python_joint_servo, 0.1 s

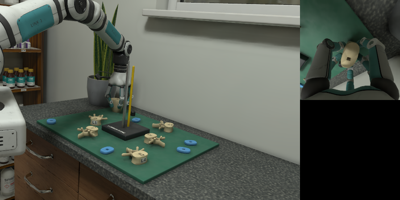R joints -37 59 57 0 64 29, 624 426 51, 1 0 -100, 99 15 1, 40, tips 0 -30 147, 35 -9 147, 12 17 145, -18 27 147, -27 -9 147. Torso joints 728. Base. Camera 87 -687 391, 52 82 -24, 85 -51 10
arm.servo_j([-0.648, 1.022, 0.999, -0.004, 1.114, 0.501])
arm.gripper.move(0.040)
arm.move_thumb(0.000, -0.030, 0.147)
arm.move_index(0.035, -0.009, 0.147)
arm.move_middle(0.012, 0.017, 0.145)
arm.move_ring(-0.018, 0.027, 0.147)
arm.move_little(-0.027, -0.009, 0.147)
torso.move(0.728)
base.move(0.000, 0.000, 0.000)

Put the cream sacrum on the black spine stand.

arm.servo_j([-0.647, 1.021, 0.994, -0.004, 1.120, 0.496])
arm.gripper.move(0.025)
arm.move_thumb(0.000, -0.023, 0.145)
arm.move_index(0.024, -0.008, 0.144)
arm.move_middle(0.011, 0.015, 0.143)
arm.move_ring(-0.012, 0.016, 0.143)
arm.move_little(-0.018, -0.006, 0.143)
